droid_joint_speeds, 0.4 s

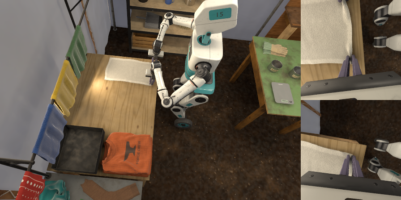R joints 75 26 -89 107 71 -87 -12, 410 -62 815, 8 1 -100, -100 -6 -8, 11. L joints 52 36 -63 116 -121 103 -19, 402 145 815, 8 0 -100, -100 -6 -8, 10. Torso joints 336. Base. Camera 375 1076 2304, 1 -46 -89, -99 -13 6

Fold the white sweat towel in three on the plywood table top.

[0.00, -0.01, 0.01, -0.06, 0.02, 0.01, -0.05, 0.94, 0.02, -0.02, 0.00, -0.07, 0.01, 0.00, -0.04, 0.94, 0.000, -0.001, 0.000, 0.000]
